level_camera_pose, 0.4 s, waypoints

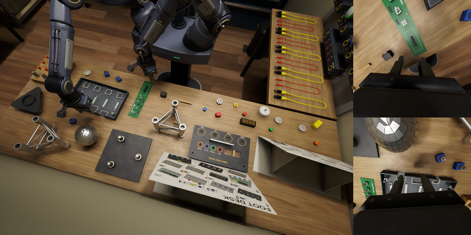R -422 763 361, 0 100 0, -100 0 9, 47. L -128 763 571, 0 100 0, -62 0 79, 47. Base. Camera 858, 3 92 40, 100 -3 0
R394691340500600500400500509047 L468691393500600500438500579047 B500500500

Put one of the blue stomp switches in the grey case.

R394691341500600499400500509047 L468691393500600500438500578047 B508383525
